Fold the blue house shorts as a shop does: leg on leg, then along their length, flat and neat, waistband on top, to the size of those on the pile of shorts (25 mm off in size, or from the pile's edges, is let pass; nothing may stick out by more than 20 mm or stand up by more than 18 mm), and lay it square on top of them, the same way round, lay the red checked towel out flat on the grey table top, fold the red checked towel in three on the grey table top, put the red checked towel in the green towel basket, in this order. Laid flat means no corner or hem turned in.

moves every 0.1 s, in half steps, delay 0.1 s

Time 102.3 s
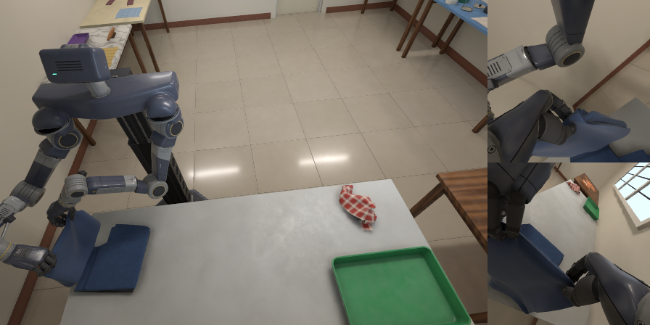C553 R306732309493599487600508503003t516539624i521558626m504557626r487552622l473552610e263713376 L306732354490598483599512511005t515462624i520442625m504442625r487447623l472446609e389732395

R530538504500502508500 L530538504500500508500
R532538505499502510500 L532538505498500508500
R532538503499500510500 L532536505498500508500
R534536504500500508500e512506495 L534536504500500508500
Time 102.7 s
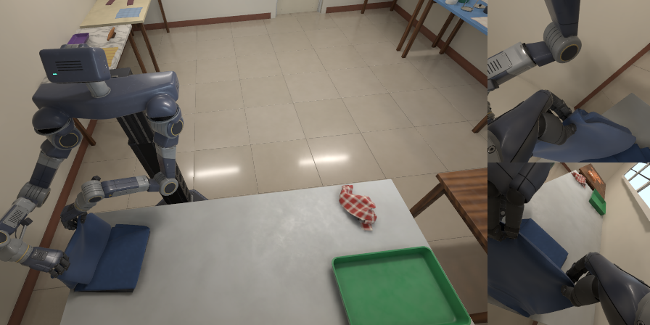C553 R313741310485598487599515503003t516539624i521558626m504557626r487552622l473552610e267717376 L312741355484597482598518511005t515462624i520442625m504442625r487447623l472446609e397739403

R536536504500500508500e512506495 L536538504500500508500
R536538504500500508500e516508494 L538538505498500508500
R539536503500500508500e521510493 L541538503498500508500
R541536503497500510500e527514493 L541536503499498510500
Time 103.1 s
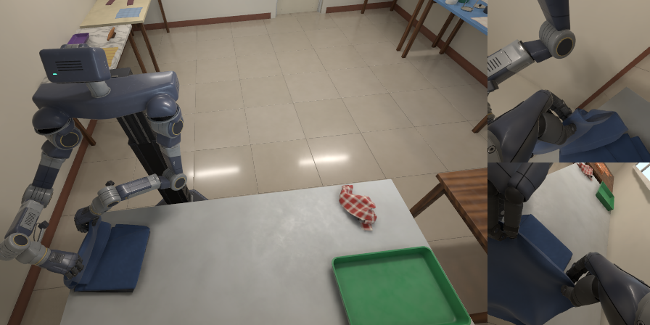C553 R320750310479597487598521503003t516539624i521558626m504557626r487552622l473552610e270718375 L320749355478596481596524511005t515462624i520442625m504442625r487447623l472446609e405743413

R541536503497500510500e529514494 L540534505499498510500
R541532503500500508500 L540534505500500508500
R538532505500500508500 L538532505500500508500
R538530505498500508500 L537532502498500508500
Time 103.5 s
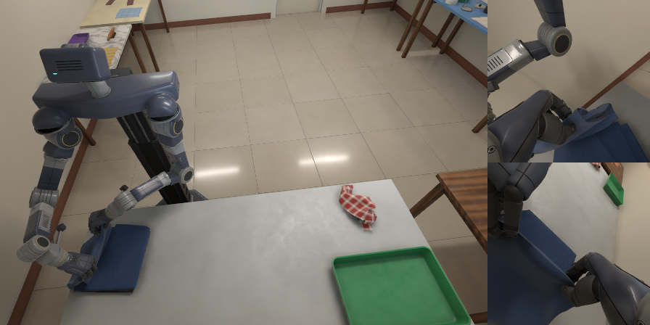C553 R329758310472595487596528503003t516539624i521558626m504557626r487552622l473552610e276721373 L328757356471594481594531511005t515462624i520442625m504442625r487447623l472446609e410745423

R536528504498500508500 L535528502498500508500
R534526504500500508500 L534526504500500508500
R532524503500500506500 L532526503500500506500
R530522503498500506500 L532524503498500506500
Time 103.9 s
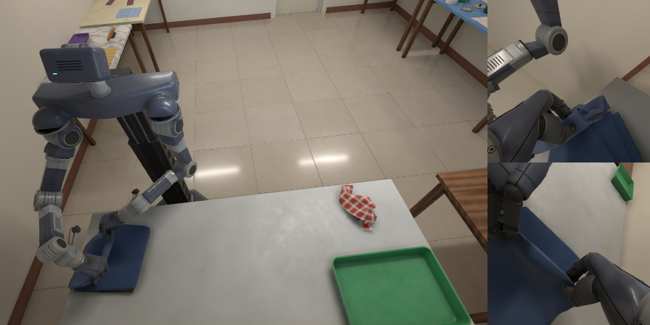C553 R336764311467593487594534502003t516539624i521558626m504557626r487552622l473552610e281721371 L335764356466592481592537511005t515462624i520442625m504442625r487447623l472446609e413745431

R529520502498500506500 L530522504498500506500
R528520504500500506500 L528520504498500506500
R526518503500500506500 L526518503498500506500
R524516503498500506500 L524518503500500506500
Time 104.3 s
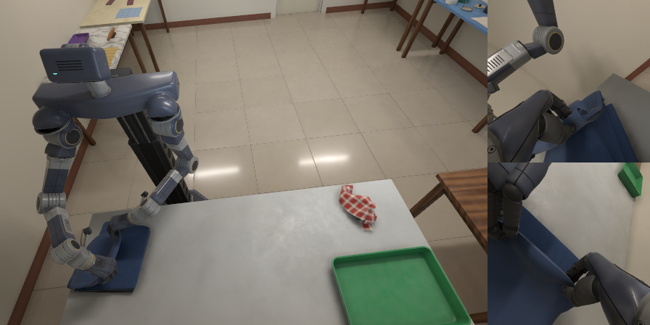C553 R342769311462592487592538502003t516539624i521558626m504557626r487552622l473552610e285721368 L342768356461590480591541510005t515462624i520442625m504442625r487447623l472446609e414745436

R522514502499500504500 L522514502m500508497
R520512502499500504500 L522512502499498504500
R520510502499500504500 L520512504499498504500
R518508503499500504500 L516510502499500504500t503479491
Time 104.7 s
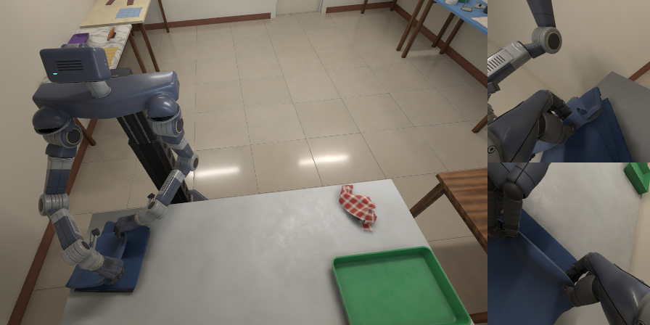C553 R347772311459590486591541502003t516539624i521558626m504557626r487552622l473552610e289721367 L346772356458588479589544510004t515462624i520442625m503443626r487447623l472446609e414744439

R510504503 L510506503l500501500
hold
hold
hold
hold
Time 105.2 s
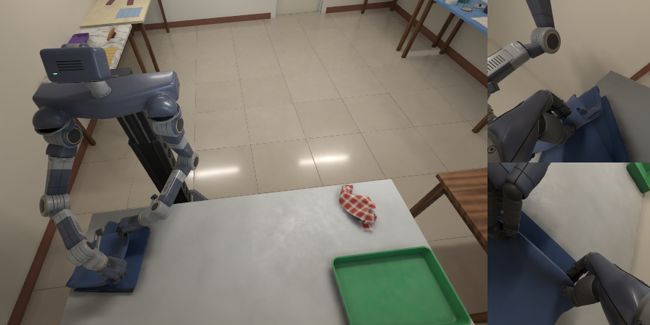C553 R348772311458590486591542502003t516539624i521558626m504557626r487552622l473552610e290721366 L347773356457588479589545510004t515462624i520442625m503442626r487447623l472447609e414744439

R505504504501500502500 L506502502499500502500
R512508503 L513506504
R518510503499500504500 L518510503499500504500
R520510502499500504500 L518512503
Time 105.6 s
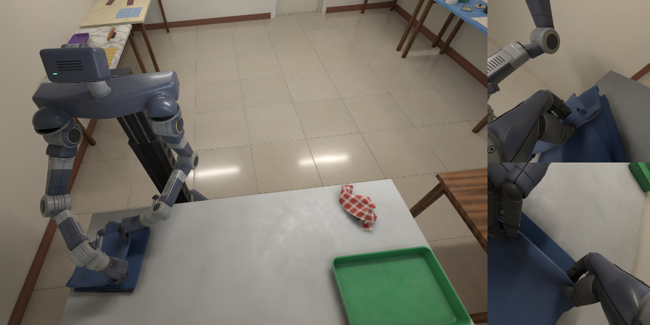C553 R350774311457589486590544502003t516539624i521558626m504557626r487552622l473552610e292721365 L349774356456587479588547510004t515462624i520442625m503442626r487447623l472447609e414744440

R520512502499500504500 L520514502501500504500
R520514502499500504500 L522514502500500506500
R522514502501500504500 L522516502498500506500
R522514502501500504500 L522514502499498504500
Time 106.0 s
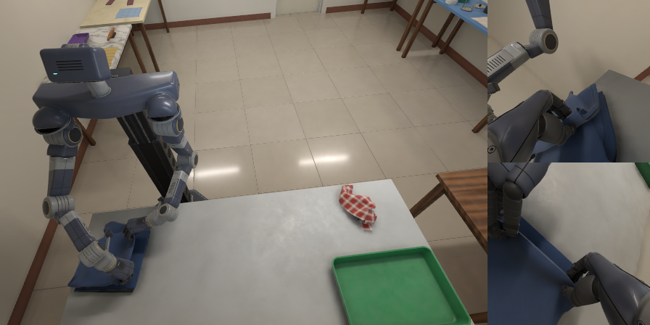C553 R354778311454588486588547503003t516539624i521558626m504557626r487552622l473552610e297720363 L354777356452585479586550509004t515462624i520442625m503442626r487447623l472447609e414744441

R522514502498500506500 L522514504499498504500
R520512504498500506500 L522514504498500506500
R518510503499500504500 L520512502498500506500
R516510502499500504500 L516510501499500504500
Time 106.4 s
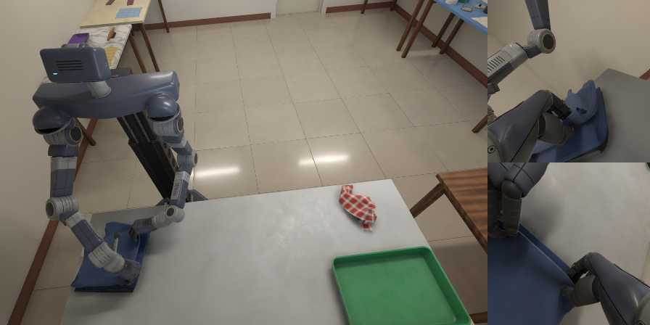C553 R359781311450586486586551502003t516539624i521558626m504557626r487552622l473552610e302719362 L358780356449583478584554510004t515462624i520442625m503442626r487447623l472447609e413744442

R514510502499500504500 L514510502501500504500
R512506501499500504500 L512506501
R508502502 L506504502499500502500
hold
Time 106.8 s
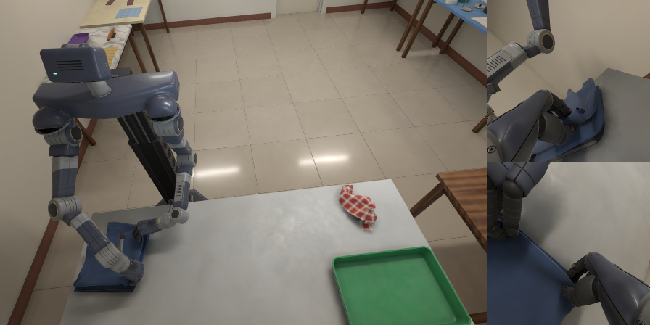C553 R361782311448584486585553502003t516539624i521557626m504557626r487552622l473552610e305718361 L360782356447582478582556510004t515462624i520442625m503442626r487447623l472447609e413744442

hold
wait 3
L500500500
hold
hold
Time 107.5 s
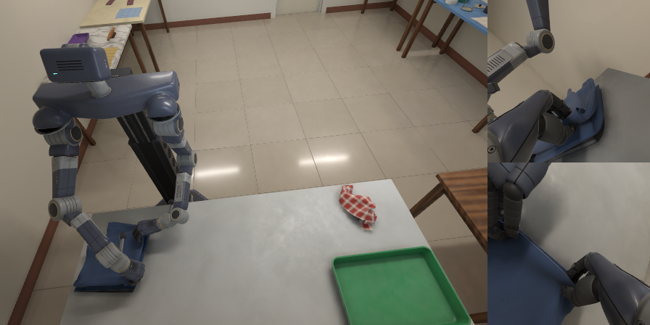C553 R361782311448584486585553502003t516539624i521557626m504557626r487552622l473552610e305718361 L360782356447582478582556509004t515462624i520442625m503442626r487447623l472447609e413744441

hold
R504500501 L504498501
R506500500 L506498500
R509500498 L509500498
R509498498 L509500498
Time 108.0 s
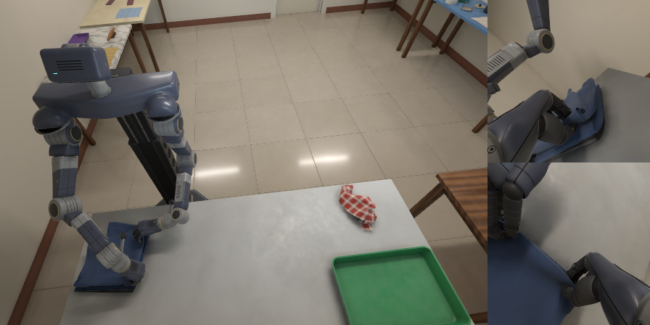C553 R362782311448584486585553502003t516539624i521557626m504557626r487552622l473552610e306718360 L361782356447582478582556509004t515462624i520442625m503442626r487447623l472447609e412744441

R506498500 L506500500
hold
hold
hold
R501498502501500496500t501519493i500488496m500494497r501500500l500501500 L501496502501500496500t502482493i500511496m501506497r500501499l500498501
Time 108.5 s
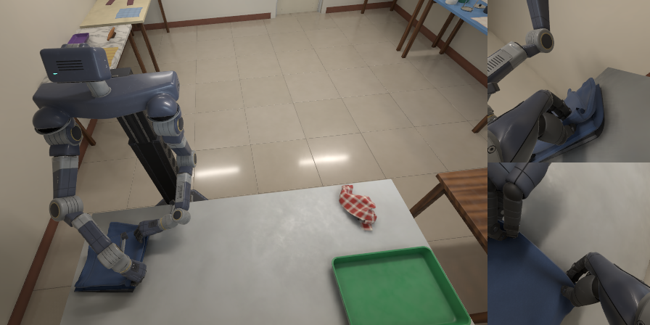C553 R363782311448584486585553502003t516539624i521557626m504557626r487552622l473552610e307717360 L362782356447582478582556509004t515462624i520442625m503442626r487447623l472447609e412744441

R504496501502500494500t500506497i500498498m500502498r500507500l499508500 L504494501500500492500t501494497i501502498m501499498r500494499l499492501
R506492502500500492500t499491500i500508499m500509499r500516501l499513500 L506494502501500490500t500508500i501493499m501491499r500490499l500486500
R506492502499500489500t499486500i500511499m500512499r500513500l500513500e487502501 L508494502501500490500t500513501i500490500m500490500r500487499l500485500
R508492502499500487500t499485501i500511500m500511500r501509499l500509500e487502501 L508494502501500490500t500515501i500490500m500490500r500489500
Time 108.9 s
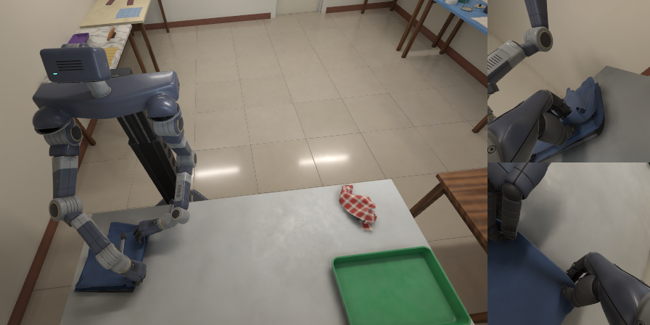C553 R364781311452587486587549502011t516535624i521561625m504562625r487562623l472561610e305718361 L363782356452585479585551510012t515465623i521438625m504437625r487440622l472437610e412744441

R508494500499500487500m500505500r500505499l501508500 L508494502501500488500m500495501r500493500l501494500
R508496502502500486500t499497500i500502500 L510494503502500486500t500503500i500498500m500499500
R512496503502500486500t500501500 L510496503502500486500
R514496502500500485500i500499500 L512498503502500486500
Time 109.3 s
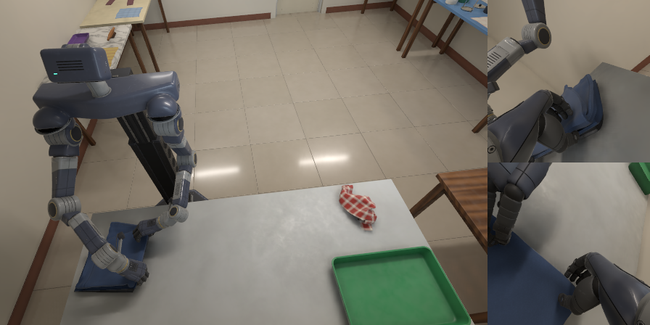C553 R367780311461591487592539503031t515523624i521570625m504570625r487569622l473571610e303719362 L366781356460590480590542510031t515477624i521430625m504431625r487431622l473429610e413744441

R513498504500500485500 L512496501502500486500t500499500
R514498502500500485500 L514496502502500486500
R514496502500500485500 L514496502500500485500
R513496504500500485500 L514496502500500485500
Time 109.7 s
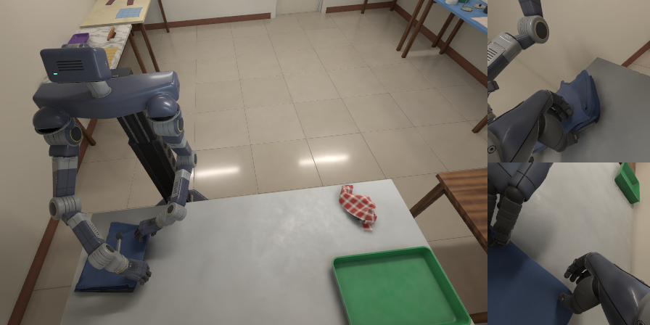C553 R370780311472595487596529503029t515525624i521569625m504569625r487569622l473571610e302721364 L369780356470594481594532511030t515476624i521431625m504431625r487431622l473429610e413744441

R513496504500500485500 L513496504502500486500
R516494502500500485500 L515492504502500486500
R513490504499500487500 L516488502501500488500
R513486504501502490500 L513486504503500490500
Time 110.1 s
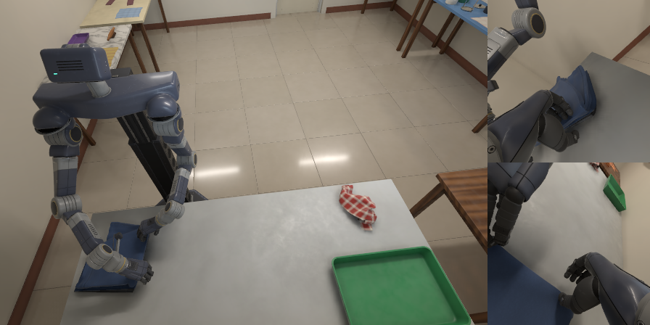C553 R374779311482598487598518503030t515525624i521569625m504569625r487569622l473571610e301723366 L373779356481596482597522511030t515476624i521431625m504431625r487431622l473429610e413744440

R513482504500500492500 L513482504500500492500
R513480504500500492500 L513480504500500492500
R512478503500500492500 L512480503503500490500
R512478503500500492500 L510480503502500492500
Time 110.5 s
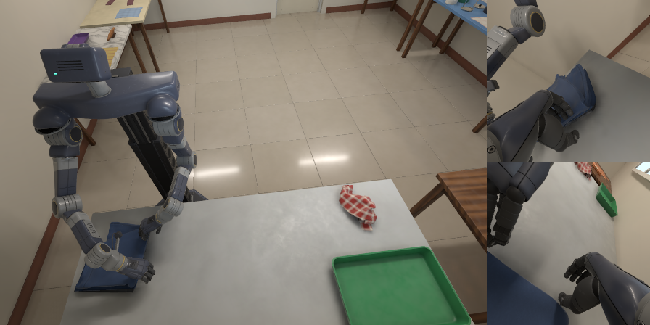C553 R377776312489599487599511502029t515525624i521569625m504569625r487569622l473571610e301724366 L377775357487598483598515512030t515476624i521431625m504431625r487431622l473429610e412745439

R510480503500500494500 L510482503500502494500
R510482503500500494500 L510482503500500494500
R508484502500500494500 L508484502502500494500
R503490503 L503490503
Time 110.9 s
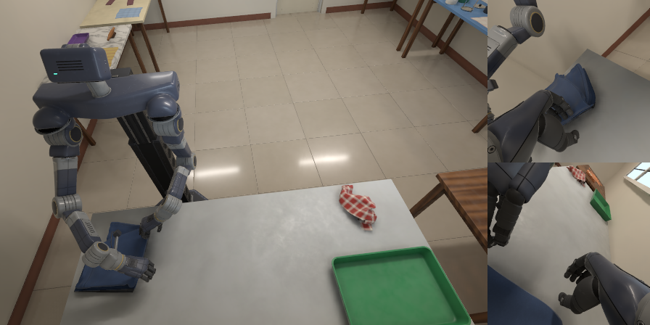C553 R380771312494599487600506503029t515525624i521569625m504569625r487569622l473571610e301724366 L379772357492598483599510512030t515476624i521431625m504431625r487431622l473429610e412745437

hold
hold
hold
R501498502e508504502
Re516512511
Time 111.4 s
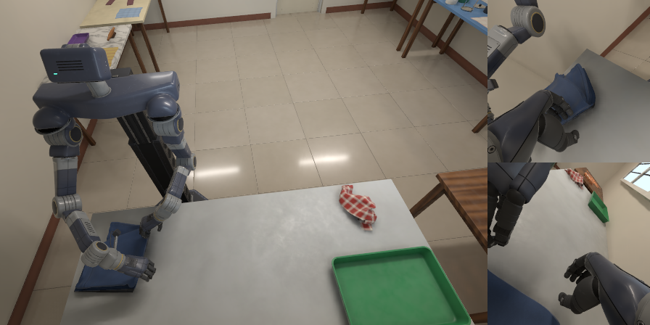C553 R380771312495599487600505503029t515525624i521569625m504569625r487569622l473571610e301724367 L379771357493598484599509511030t515476624i521431625m504431625r487431622l473429610e412745437

Re522516517
Re524516517
Re522516517
R493498502501506498500 L506496502500494500500
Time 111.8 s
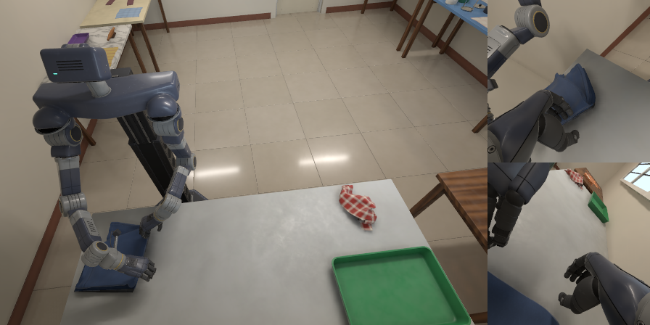C553 R380771312495599488600505503029t515525624i521569625m504569625r487569622l473571610e306728371 L379771357493598484599509511030t515476624i521431625m504431625r487431622l473429610e412745437

R485492502499512498500 L512492501500490500500
R480490505499516496500 L516490502501488498500
R479490507500518494500 L518490503502484499500
R479490507500520494500 L522490502502482501500
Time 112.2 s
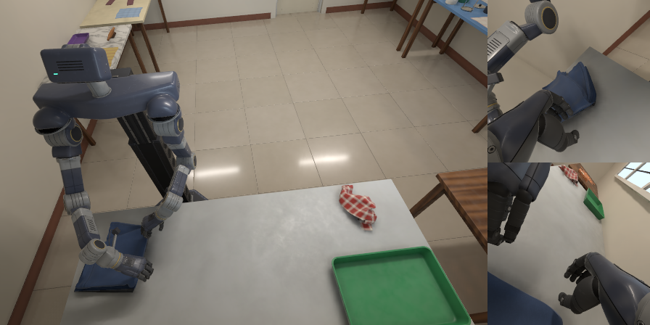C553 R377769312497599488600502493029t515525624i521569625m504569625r487569622l473571610e303732376 L382769357495599484598508519030t515476624i521431625m504431625r487431622l473429610e412745439

R477488506499522496500 L522488502502482501500
R476488505500524494500 L524488503502480501500
R473490507500524492500 L527488501502480499500
R473490509500526494500 L527488501502480499500
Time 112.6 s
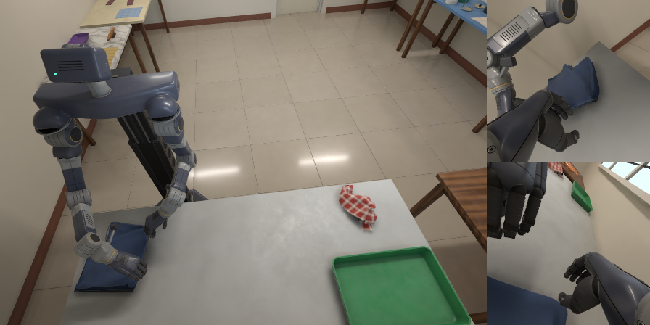C553 R372767313500599488597497476029t515525624i521569625m504569625r487569622l473571610e301736383 L388767357497599485594508534030t515476624i521431625m504431625r487431622l473429610e412744442

R473490509500528494500 L527486501502478499500
R472492511498528491500 L527486501504476501500
R469492512498528491500 L529488502504476501500
R469494512500528492500 L529490502502476499500
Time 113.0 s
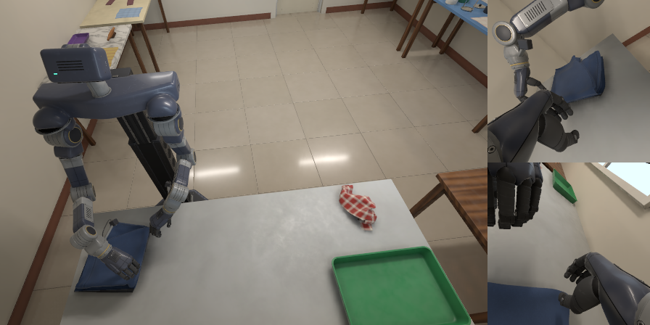C553 R366765315504599487589491456029t515525624i521569625m504569625r487569622l473571610e300741394 L394764357499599487586507550030t515476624i521431625m504431625r487431622l473429610e411744444

R471496513500530492500 L529490502502474499500
R471498515498530493500 L527488499502474501500
R471498515494530492500 L529490500502474501500
R470500516491530493500 L529490500501472502500
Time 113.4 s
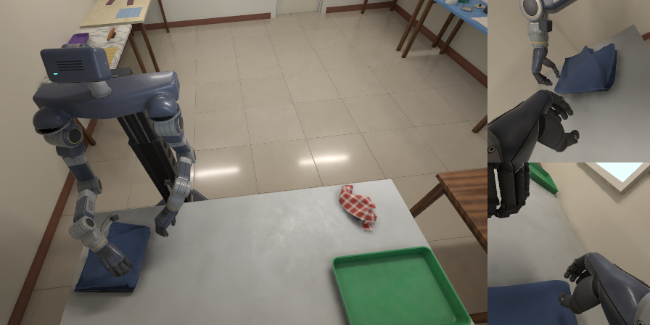C553 R359764318507599484576485437029t515525624i521569625m504569625r487569622l473571610e302744407 L401762357501599489575506566030t515476624i521431625m504431625r487431622l473429610e411743446

R472500517491530493500 L529490500501470502500
R474500519493530494500 L527492499501472502500
R472502519493530494500 L527492499501472504500
R472502519491530493500 L525492499499472504500
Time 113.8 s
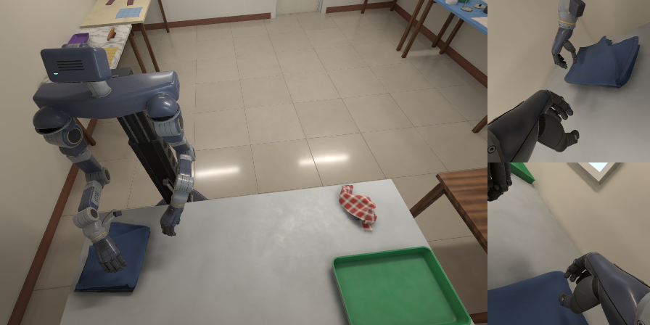C553 R353765321508597477558477422029t515525624i521569625m504569625r487569622l473571610e305745422 L407760357501600491558507581030t515476624i521431625m504431625r487431622l473429610e410743449

R473502521491530493500 L523492498499472502500
R475502522491528495500 L523492498501474502500
R476504520493526496500 L523494498499474504500
R478506519493526494500 L523494498499474502500
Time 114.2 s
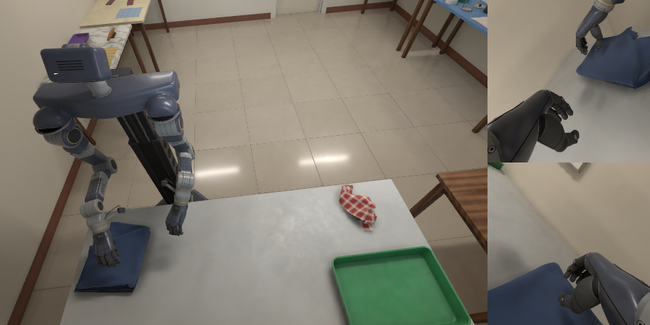C553 R347765325506595469538469413029t515525624i521569625m504569625r487569622l473571610e309743436 L413759356500600491539508592030t515476624i521431625m504431625r487431622l473429610e409742451

R478506519493526494500 L521494498501476502500
R479506521493524496500 L520494497499478502500
R482506520493522496500 L517496499499480502500
R482506518495520496500 L515496500499480502500
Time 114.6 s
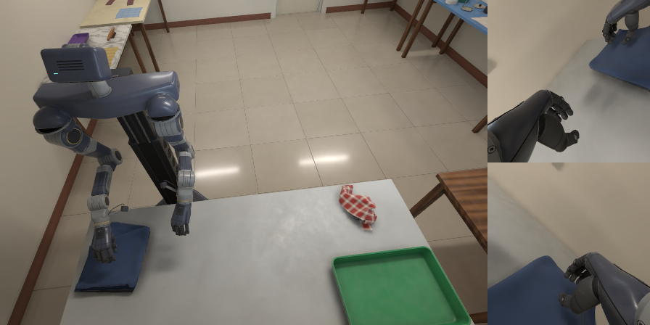C553 R342767329504593463519463409029t515525624i521569625m504569625r487569622l473571610e314740446 L418758355500600491522509597030t515476624i521431625m504431625r487431622l473429610e408742451

R485506516495520496500 L515496500499482502500
R485504515495518496500 L513496499499484502500
R487504515497514497500 L511498499499486502500
R493502510499508498500 L506498500
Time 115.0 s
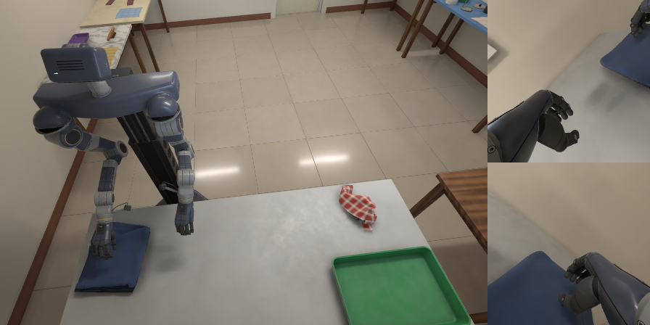C553 R339768332501591460505460409029t515525624i521569625m504569625r487569622l473571610e321735453 L421757354499600491508509599030t515476624i521431625m504431625r487431622l473429610e408742452

L502498501500498500500
hold
hold
hold
hold
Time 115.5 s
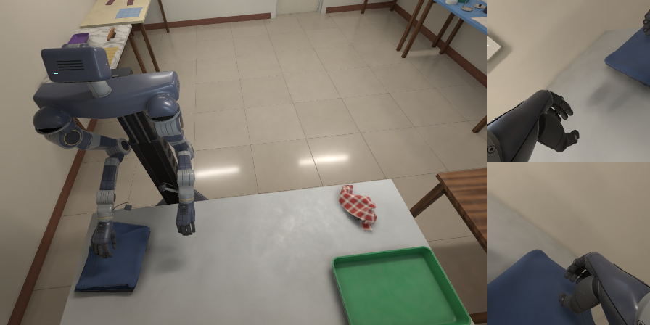C553 R338768333501591460503459409029t515525624i521569625m504569625r487569622l473571610e322735454 L421757354499600491506509599030t515476624i521431625m504431625r487431622l473429610e408742452

Rt512506500i501510501m500503502r500501500 L499500502
Rt537522494i502533498m500520504r500512502l499503500
Rt550541479i504553488m500554498r498538500l494517498
Rt540556463i505560474m500569484r496556490l490534490
Rt507560455i503539478m500560475r496556479l490540483
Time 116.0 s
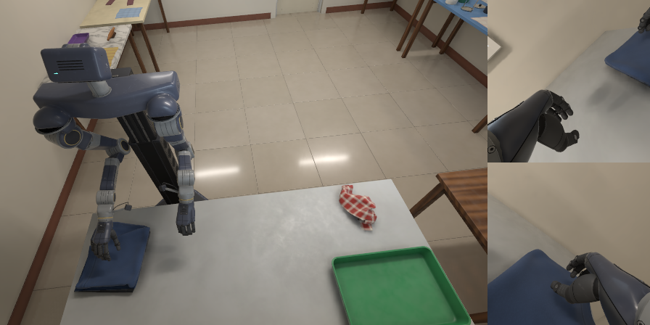C553 R338768333501591460503460409041t559552614i524610620m504605629r486594624l469581609e322735454 L421757354499600491506509599030t515476624i521431625m504431625r487431622l473429610e408742452

Rt491542467l494531482
Rt488521483i501507492m500513488r499516488
Rt492508494i501505494m500505495r500508492l499506494
Rt496503499r500506493l499504495
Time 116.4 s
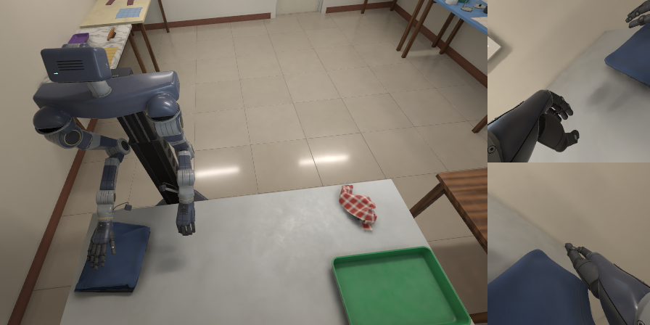C553 R338768333501591459503459409029t559602574i527640600m504652604r483640603l461619590e322735454 L421757354499600491506509599030t515476624i521431625m504431625r487431622l473429610e408742452

Rt497501501i500502498r500504495l499504495e480504496
R499500502t498500501m501501498e464510494
Re461510491
Re462510489
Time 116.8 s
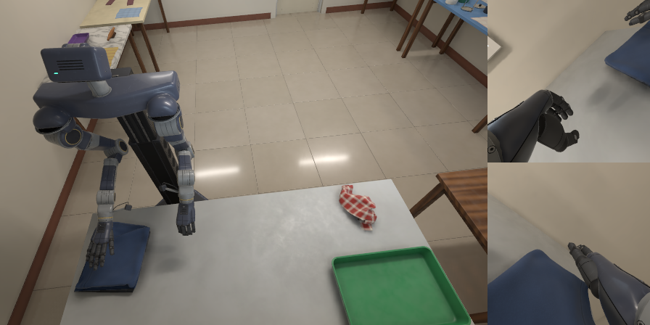C553 R339768333501591459503459409029t556604574i527643597m504653603r483645597l460623585e316736453 L421757354499600491506509599030t515476624i521431625m504431625r487431622l473429610e408742452

Rm500501498e462508489
Re464508488
Re466508488
R498500501e467506486
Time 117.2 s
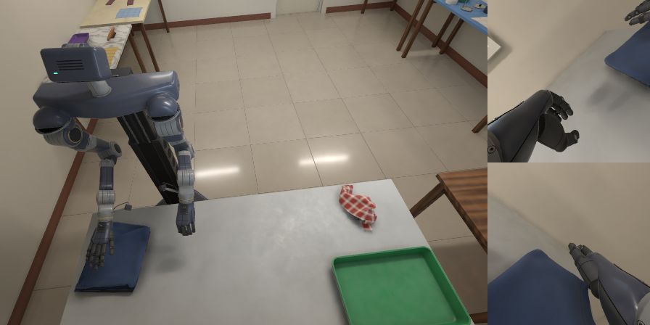C553 R338768333501591459503459409028t555604574i527643597m505651605r483645597l460623585e308738450 L421757354499600491506509599030t515476624i521431625m504431625r487431622l473429610e408742452

Re468506487
Re470504487
R498500506e476500495
R493506517498502499500e485492515
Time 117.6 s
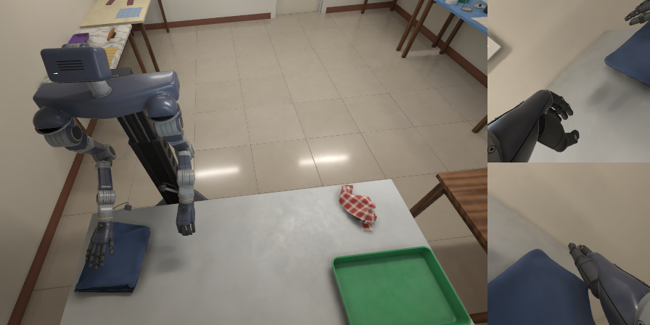C553 R338768333501591459503459409028t555604574i527643597m505651606r483645597l460623585e301739448 L421757354499600491506509599030t515476624i521431625m504431625r487431622l473429610e408742452

R490514528
R488516534498500501500
R486516535496502501500
R486520535
